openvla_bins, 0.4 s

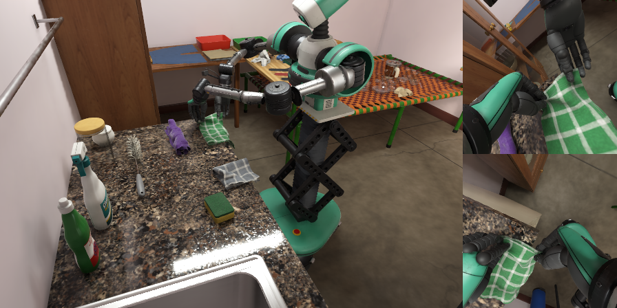R -64 -188 1435, -4 93 -37, -19 35 92, 0, tips 14 40 124, 21 51 126, 4 48 126, -12 46 122, -28 49 110. L -138 -167 1395, 2 81 58, 33 54 -77, 0, tips 15 -38 125, 22 -51 126, 4 -48 125, -13 -47 122, -28 -49 110. Base. Camera 826, -1 -82 -57

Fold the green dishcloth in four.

121 125 123 140 128 139 0 128 128 128 128 128 128 128 128 128 128 128 128 128 128 128 120 128 126 127 127 129 0 128 128 128 128 128 128 128 128 128 128 128 128 128 128 128 128 128 128
